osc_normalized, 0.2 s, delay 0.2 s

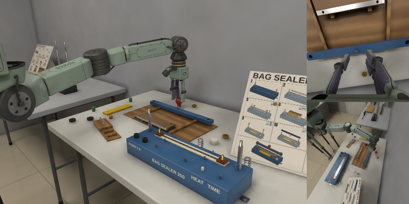R 908 -59 93, 1 0 -100, 19 98 0, 45. Base. Camera 76 -789 462, 64 70 -33, 73 -68 -4

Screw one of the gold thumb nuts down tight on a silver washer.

[0.000, 0.000, 0.000, 0.000, 0.000, 0.000, 0.24, 0.292, 0.021, 0.000]
